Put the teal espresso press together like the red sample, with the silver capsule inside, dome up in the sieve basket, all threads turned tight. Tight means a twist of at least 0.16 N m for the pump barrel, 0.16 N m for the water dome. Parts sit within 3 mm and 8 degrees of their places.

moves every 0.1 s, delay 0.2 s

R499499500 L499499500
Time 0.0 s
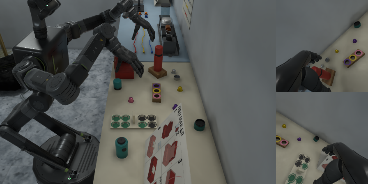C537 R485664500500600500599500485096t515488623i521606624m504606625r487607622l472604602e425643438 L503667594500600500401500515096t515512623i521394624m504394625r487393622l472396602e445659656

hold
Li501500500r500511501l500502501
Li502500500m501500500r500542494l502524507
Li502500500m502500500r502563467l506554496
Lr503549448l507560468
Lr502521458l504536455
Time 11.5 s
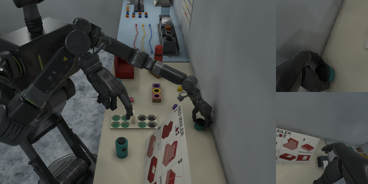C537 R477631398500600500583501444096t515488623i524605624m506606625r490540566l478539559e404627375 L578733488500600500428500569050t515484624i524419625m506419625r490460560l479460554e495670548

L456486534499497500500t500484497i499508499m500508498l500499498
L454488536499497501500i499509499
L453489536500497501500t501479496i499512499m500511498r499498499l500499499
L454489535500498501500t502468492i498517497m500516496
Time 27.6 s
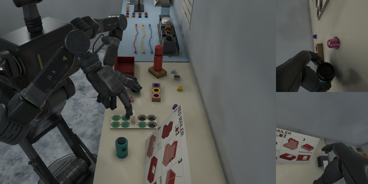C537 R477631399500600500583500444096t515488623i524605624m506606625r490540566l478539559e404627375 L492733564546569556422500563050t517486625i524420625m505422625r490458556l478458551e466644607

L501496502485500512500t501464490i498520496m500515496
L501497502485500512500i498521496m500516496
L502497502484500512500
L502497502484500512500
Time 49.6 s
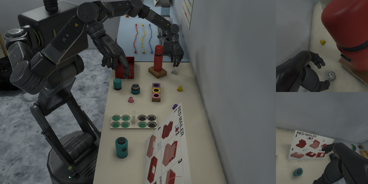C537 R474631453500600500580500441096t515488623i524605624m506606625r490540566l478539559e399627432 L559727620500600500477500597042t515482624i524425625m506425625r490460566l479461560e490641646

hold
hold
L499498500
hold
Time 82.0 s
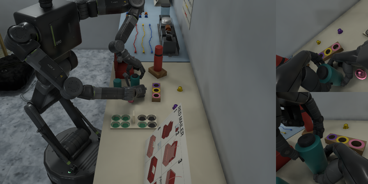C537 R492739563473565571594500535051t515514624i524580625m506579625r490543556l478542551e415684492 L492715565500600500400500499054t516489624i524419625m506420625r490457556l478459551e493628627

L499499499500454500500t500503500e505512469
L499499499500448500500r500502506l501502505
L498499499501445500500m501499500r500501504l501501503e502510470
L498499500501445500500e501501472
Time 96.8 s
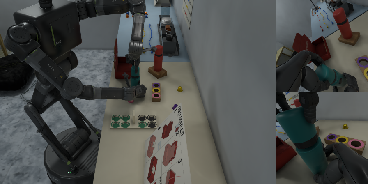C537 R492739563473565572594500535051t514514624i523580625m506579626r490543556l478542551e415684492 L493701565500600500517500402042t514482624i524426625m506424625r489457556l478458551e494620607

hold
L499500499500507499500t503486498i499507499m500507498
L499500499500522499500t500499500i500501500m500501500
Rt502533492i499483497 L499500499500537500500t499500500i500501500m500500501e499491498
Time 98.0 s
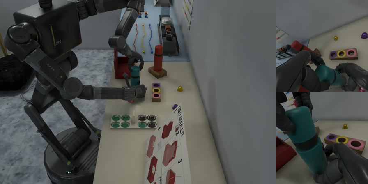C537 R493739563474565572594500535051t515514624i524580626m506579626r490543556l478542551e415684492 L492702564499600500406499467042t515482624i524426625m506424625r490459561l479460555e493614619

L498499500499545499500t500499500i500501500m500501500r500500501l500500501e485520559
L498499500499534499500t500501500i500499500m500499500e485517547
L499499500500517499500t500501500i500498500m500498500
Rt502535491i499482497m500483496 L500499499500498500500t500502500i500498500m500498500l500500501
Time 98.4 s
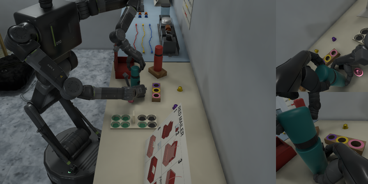C537 R493739563474565572594500535051t515514624i524580626m506579626r490543556l478542551e415684492 L492702564500600500404500529045t516484624i524425625m505423625r490459561l479460556e488623641

L500499499500477500500t499502500i500497500m500497500
L500499500499460500500t499505500i500494500m500496500r500500502l500500501
L499499500500450500500m501497500l500500502e515506454
L499499500500445500500t500502500r500500502e513507450
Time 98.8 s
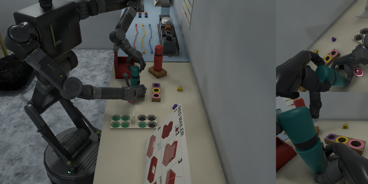C537 R492739563474565572594500535051t515514624i524580626m506579626r490543556l478542551e415684492 L492702564500600499400500505052t515487624i524421625m505420625r490459562l478460557e490625635

L499499500501443500500r500500502e508500452
Re500499501 L499500501501443500500t500499500r500500502l500500501e505491456
L498498501501443500500r500500502e502482462
L498498500501443500500e500485471
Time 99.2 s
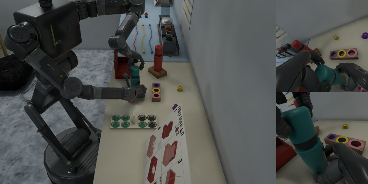C537 R492739563473564572594500535051t515514624i524580626m506579626r490543556l478542551e415683492 L492702564500600499426499433056t515489624i524418625m506418625r490459564l478460558e494625616

Rt502534492i498483497m499484496 L499498500501442500500l501501501
L499498500501443500500
L499498500500443500500e501510502
Re499501501 L499499500500444500500
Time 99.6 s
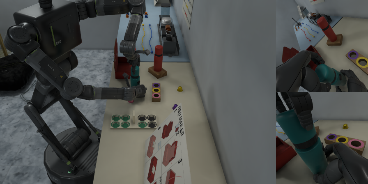C537 R492739563473565572594500535051t515514624i524580626m506579626r490543556l478542551e415684492 L492702565500600500499500400056t515489624i524418625m506418625r490459566l479461560e494623608

Rt503535491 L499499500500444500500
L498500500500445500500e500508520
L499498499500444500500
Rt503536490i499482496m500483495 L499499500500445500500
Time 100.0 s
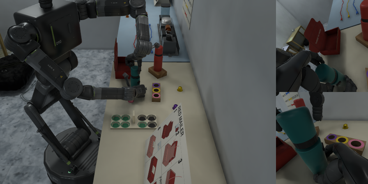C537 R493739563474565572594500535051t515514624i524580626m506579626r490543556l478542551e415684492 L492702565500600500572500430056t515489624i524418625m506418625r490459566l479461560e494627614

L499499500499444500500
L499499500499446499500t500495500i500505500m500505500
L498499500500452500500
Ri498482497 L498498500500464500500t500495500i500505500m500505500
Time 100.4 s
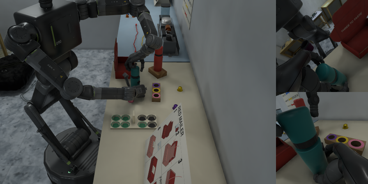C537 R493739563473565572594500535051t515514624i524580625m506579625r490543556l478542551e415684492 L492702565500600501600500502053t515488624i524419625m506419625r490459566l479461560e492629628

L498498499499482500500t500496500i499504500m500504500
L499498499499502499500t500495499m500503499
Rt503537490 L499499499500523499500t502478495i499510498m499510497r500500498l500500498
L499499499500539500500t503463489i498518496m499517494r500500497
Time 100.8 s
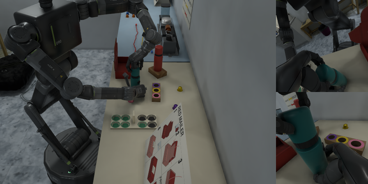C537 R493739563474565572594500535051t515514624i524580625m506579625r490543556l478542551e415684492 L492702565500600500595500532046t515484624i524424626m506423625r490459566l479461560e490629636

L499499499500550500500t502464489i498518496m500517494r500500497l501500497
L498499500500556500500t501467490i498519496m500518495r500500497
Rt502536491 L498499500500557500500t501472493i499516497m500515496r500500497l501499497
L498499500500556500500t500477495i499513498m500512497r500500497e503492468
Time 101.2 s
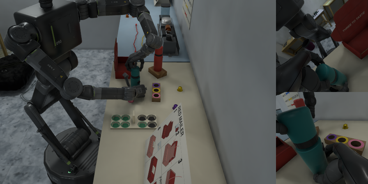C537 R493739563474564572594500535051t516514624i524580625m506579625r490543556l478542551e415684492 L492702565500600500595500467042t516481624i524424625m506424625r490459562l479461557e494630621

L499499500501556499500t499483497i499510499m500509498r500500497l500500498
L499499499501557499500t499488498i499507499m500507499r500499497l500500498e500483475
L499499499500558499500t499491499i499505499m500505499l500500498e499480480
L499499500500557500500t499493499i500504499m501504499r500499498l500499498
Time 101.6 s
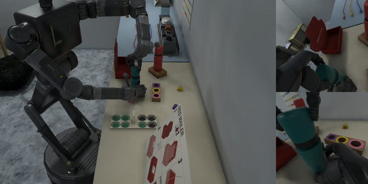C537 R493739563474565572594500535051t515514624i524580625m506579625r490543556l478542551e415684492 L492702565500600500543500410043t515483624i524424626m506424625r490459559l479460554e494626610

L499499500501556500500t499492499r499499499
L499499500500556499500t499488498i500506499m500505499r499499499l500499499e498486501
L499499500500556499500t500483497i499508499m500508498
L498499500500556500500t501481497i499509499m500509498r500499499l500499499e499492521
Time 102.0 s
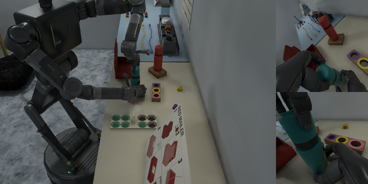C537 R493739563474564572594500535051t515514624i524580625m506579625r490543556l478542551e415684492 L492702564500600499463499407044t515483624i524425625m506424625r490458557l479459552e494619608

L498499500500555500500m500510498
L499499500500556500500t501482497m500509498e496497537
L499500499500556500500t501484497i499508499m500508498e494505552
L498499499500554500500t500491499i499504499m500505499e489515559
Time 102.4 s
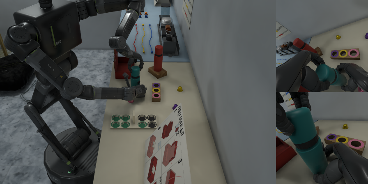C537 R493739563474565572594500535051t515514624i524580625m506579625r490543556l478542551e415684492 L492702565499600500407499463043t515483624i524425625m506425625r490457556l478458551e493616619

L498499500499549499500t500499500i500501500m500501500e484519562
L499499500499536499500t500501500i500499500m500499500e484517547
L499499500499519499500t500501500i500498500m500498500
L499499499500498500500t500501500i500498500m500498500e499509502
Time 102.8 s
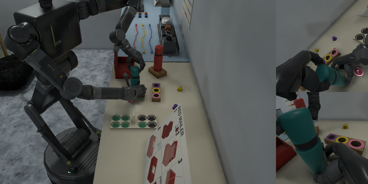C537 R493739563474565572594500535051t515513624i524580625m506579625r490543556l478542551e415684492 L492702565500600500404500529046t515485625i524424626m506424626r490457556l478458551e488622642

L499499499500477500500t500502500i500497500m500497500
L500500499500461500500t500505500i500495500m500495500r500501502l500501501
L500499499500450500500t500504500r500502506l501502505e516504452
L499499499500444500500t500502500r500500505l500501504
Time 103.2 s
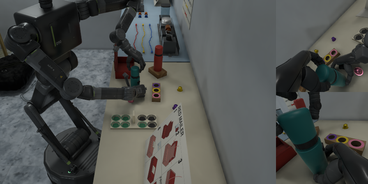C537 R492739563474565572594500535051t515514624i524580625m506579625r490543556l478542551e415684492 L492702565500600500400500505052t515487625i524420626m506420626r490458556l478459551e490625636

L498499499501443500500i499499500r500501503l500501503e510502450
L498500500501443500500t500499500r500500502l500500502e505488454
L499498500501443499500r500500502e502483461
L499498500501443500500r500500502l501500502e500487471
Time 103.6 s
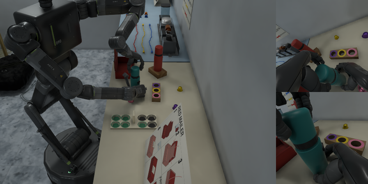C537 R493739563473564572594500535051t515514624i524580625m506579625r490543556l478542551e415683493 L492702564499600499426499433056t515489625i524418625m506418626r490459562l478460556e494625616

L499498500501443500500r500500502
L500497500501443500500r500500502l500500502
L499499501500443500500r500500502e501511503
L499499500500444500500r500501501
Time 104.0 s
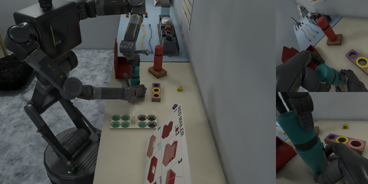C537 R493739563474565572594500535051t515514624i524580625m506579625r490543556l478542551e415684492 L492702565500600500499500400056t515489625i523418625m506418626r490459564l479460558e494624608

L499499499500445500500r500501501l501501501
L498499500500445500500
L499498500500445500500e499504526
L499499500499444500500
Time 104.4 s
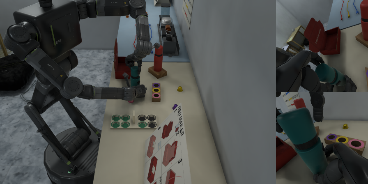C537 R493739563473564572594500535051t515514624i524580625m506579625r490543556l478542551e415683493 L492702564501600500572500430056t515489625i523418625m506418626r490460566l479461560e494628614

L499499500499444500500
L498498500500447500500t500496500i500505500m500505500
L498499500500452500500
L498499500499464500500t500495500i500505500m500505500
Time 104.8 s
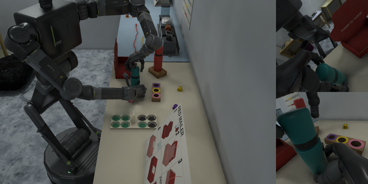C537 R493739563474565572594500535051t515513624i524580625m506579625r490543556l478542551e415684492 L492702565500600501600500502054t515488625i523419626m506419626r490460566l479461560e492629628

L499498500499481500500t500496500i500504500m500504500
L499498499t500500499i500501500m500501500
Lt501486498i499507499m500507498r500500499l500500499
Lt503470492i499514497m500514495r500500497l500500497
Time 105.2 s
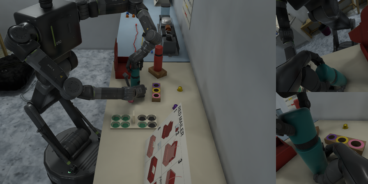C537 R493739563474565572594500535051t515514624i524580625m506579625r490543556l478542551e415684492 L492702565499600500594501535046t514484625i524423626m506423626r490460566l479461560e490630636

L498499500500502499500t504463489i498519496m499518494l501500497
L498499500500516499500t504468491i498517497m499516495r500500497
L499498500500532500500t503471492r500500497l501499497
L499499499500545500500t501476494i499514497m500513496r500500497
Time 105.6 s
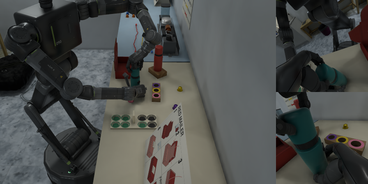C537 R493739563474565572594500535051t515514624i524580625m506579625r490543556l478542551e415684492 L492702565500600500596500527042t516481624i523424625m505425625r490460563l479461557e491630635

L499499499500553500500t500482496i499511498m501510498r500500497l500500498
L498499499500556500500t499487498i500508499m501507499r500500497l500500498
L498499500501557499500t499490499i500506499m501505499l500500498
L499499500501556499500t498492499i500505499r500499498l500499498
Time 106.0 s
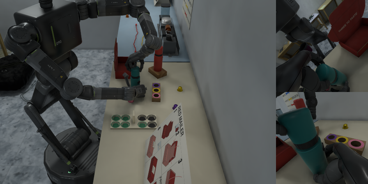C537 R493739563474564572594500535051t515514624i524580625m506579625r490543556l478542551e415684492 L492702564500600499591500458043t516482624i524424625m506425625r490460559l479461554e494630620

L499499500501557499500t499493499i499504499m500504499e501486473
L499499499500557500500t500490499i499505500m500505499r499499499e500479478
Re500500500 L499499500500557500500t500486498i499507499m500506498r499499499l500499500
L499499500500556499500t500482497i499509499m500508498e499486493
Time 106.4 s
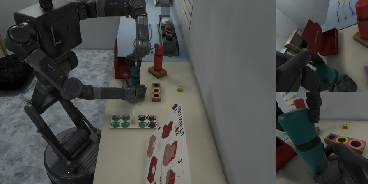C537 R493739563474565572594500535051t515514624i524580625m506579625r490543556l478542551e415683493 L492702565500600499532499405044t515483624i524424625m506424625r490459557l479460552e494625609

Re500502498 L499499500501557499500t500483497r500498499l500499499
Rt501536490 L499499499500556499500t501484497e498484503
L498500500500556500500t501485497
L499499500500555500500e498491523
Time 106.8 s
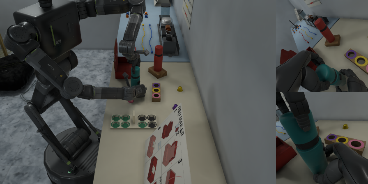C537 R492739563474564572594500535051t516514624i524580625m506579625r490543556l478542551e415684492 L492703565500600500453500412043t514483624i524425626m506425625r490457556l478458551e494619609

L499499500500555500500t501486498i499507499m500507499
L498499499500556500500e496502546
L498499499500556500500t501488498i499505499m500505499e492512559
L499499499499551500500t500495500i500502500m500502500e486519563
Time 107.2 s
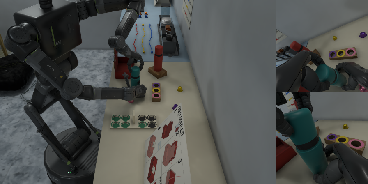C537 R492739563474565572594500535051t515514624i524580625m506579625r490543556l478542551e415684492 L492703565499600500404499473043t515483624i524425626m506425625r490457556l478458551e493617622

L499499500499544499500t499500500i501500500m500499500e483517559
L499499500499527499500t500501500i500499500
L499499499500509499500t500501500i500498500m500498500e495508515
L499500498500488500500t500502500i500498500m500498500
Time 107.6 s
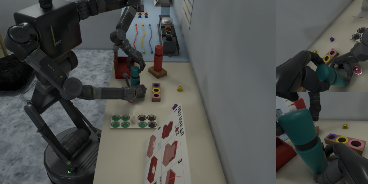C537 R492739563474565572594500535051t515514624i524580625m506579625r490543556l478542551e415683492 L492702565500600500405500532046t515485625i524424626m506424626r490457556l478458551e487622643

L499499499500470500500t500505500i500494500m500495500r500500501l500500501
L500499499500458500500i500495500r500501502l500501504
L499499500500450500500t500502500r500502506l500501503e515506453
L499499500500448500500r500501504l501502505
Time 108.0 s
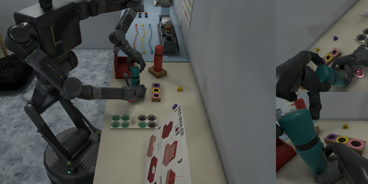C537 R492739563474565572594500535051t515514624i524580625m506579625r490543556l478542551e415684492 L492703565500600500400500498055t515489625i524418626m506419626r490458557l478459552e491626634

L499499500501447500500t500499500m500499500l500501503e508499455
L498500500501446500500r500500502l500500503e504485455
L499498499501446500500l500500502e502479462
L499498500501447500500r500500502e500489474
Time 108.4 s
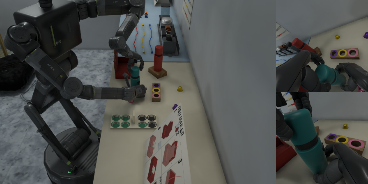C537 R493739563473565572594500535051t515514624i524580625m506579625r490543556l478542551e415683492 L492703565500600499428499431056t515489625i524418626m506418626r490459562l478460557e494625615

L499497500501447500500r500500502l501500501
L499499500501447500500r500500502l501500501
L499499500500447500500e500510501
L499499500500448500500r500501501l500501501
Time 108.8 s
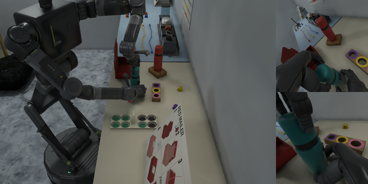C537 R492739563473565572594500535051t515514624i524580625m506579625r490543556l478542551e415684492 L492702564500600500496500400056t515489625i524418626m506418626r490459565l479460559e494624608

L499498500500448500500r500501501
L499499500500448500500
L499499500500448500500
L499499500500447500500e498504527
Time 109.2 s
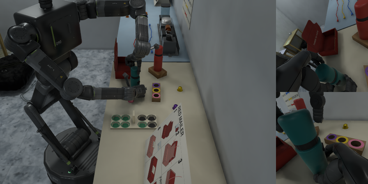C537 R493739563473565572594500535051t515514624i524580625m506579625r490543556l478542551e415684492 L492703565500600500565500424056t515489625i524418626m506418626r490460566l478461560e494628613

L498499500500448500500
L498499500499448500500
L499499500499449499500t500498500i500502500m500503500
L499499500500453499500t500492500i500507500m500505500
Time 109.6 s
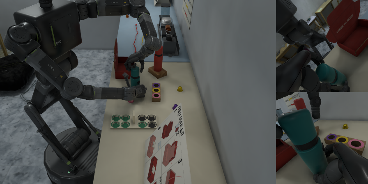C537 R493739563473565572594500535051t515514624i524580625m506579625r490543556l478542551e415684492 L492703564500600501599500490056t515489625i524418626m506418626r490460566l478461560e493630625

L498499500500460500500t500494500m500505500
L498499500499475500500t500496500i500505500m500506500
L499499500499490500500t500501500i499500500m500506500
L499499499t502486498i499508499m500506498r500500499l501500499
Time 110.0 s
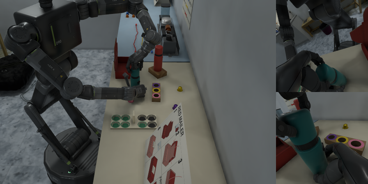C537 R493739563473565572594500535051t515514624i524580625m506579625r490543556l478542551e415684492 L492703565500600501589500545046t514484625i524423626m506423626r490460566l478461560e489630639

Lt503469492i498516497m500513495r500500497l501500497
Lt505456484i498522494m500519492
L498499500500507500500t504458485r500500497l501500497
L498499500500521500500i498523494m499521493r500500497l501500497
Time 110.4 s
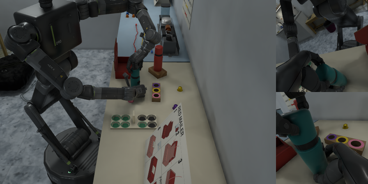C537 R493739563473564572594500535051t515514624i524580625m506579625r490543556l478542551e415684492 L492703564500600500589500546042t515481624i524424626m506425625r490460563l479461557e489631639

L498499499500535499500t504462487i498521495m499519494r500500497
L499499499500544499500t503468490i498518496m500516495r500500497l500500498
L499499499500548500500t502477494i498513497m500511497r500499497l500500498
L499499500500550500500t501481496i498511498m500509498l500499498
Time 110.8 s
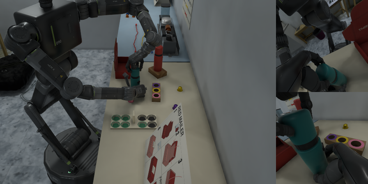C537 R493739563474565572594500535051t515514624i524580625m506579625r490543556l478542551e415684492 L492703565500600500600500504042t515481624i525424625m506425625r490460560l479461554e492631629

L499499500501550500500t501481496r500499498
L499499500501550499500t501482497l500499499
L499499500500550499500t501479496i499512498r499499499l500499499e502492474
L499499499500550500500t502473493i498515497m500512496e502483475
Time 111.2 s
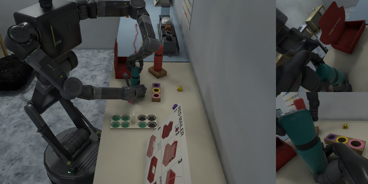C537 R493739563474565572594500535051t515514624i524580625m506579625r490543556l478542551e415684492 L492703565500600500578500437043t515482624i524424625m506425625r491459557l479460552e494631616

L499499499501550500500t502470492i498516497m500514496r499499499l500499499e500481480
L499499500501550499500i498517497r500499499
R498499500 L499499500500550499500t502469491m500515496r500498499e499487493
L499499500500550500500m500514496l500499500
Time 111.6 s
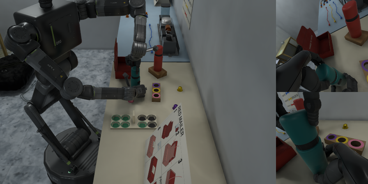C537 R493739563473565572594500535051t515514624i524580625m506579625r490543556l478542551e415683492 L492703564500600500516500401042t515482624i524424625m506425625r490458556l478459551e494624608

L499499500500547500500t502471492
L498499499500542500500t502472493i499515497m500513497
L498499499500534500500t502474494m500512497
L499499499500525500500t501477494i499513497m500511497
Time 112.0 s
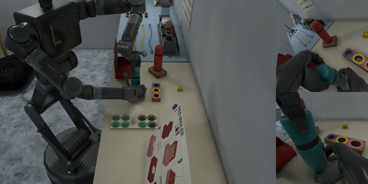C537 R493739563473565572594500535051t515514624i524580625m506579625r490543556l478542551e415683492 L492703565500600500450500413042t515482624i524424626m506425625r490457556l478458551e494620609

L499499500500519500500t500484497i499509498m500507498
L499499500500516499500t500485497
L499499500500515499500t501482497e500501510
L499499499500515500500t502477495i498511498m500510497
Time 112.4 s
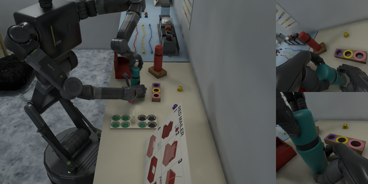C537 R493739563473564572594500535051t515514624i524580625m506579625r490543556l478542551e415684492 L492703565500600500426500433043t514483624i524425625m506425625r490457556l478458551e494618612

L498499499500516500500t502471492i498515497m500513496
L498499500500516500500t502466490i498517496m500515495
L499499500500516500500t502465489i498518496
L499498499500515500500t501465489
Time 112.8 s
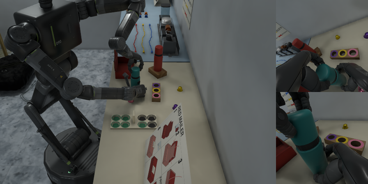C537 R493739563474565572594500534051t515514624i524580625m506579625r490543556l478542551e415684492 L492703565500600500413500451042t516482624i524425625m506426625r490457556l478458551e493618616

L499499499500514500500t500467490
L499499500500510500500t499469491i499517496m500514496
L498499500499507500500t498471493i499516497m501512497
L498499500499506499500t497473493i499515497m501511497
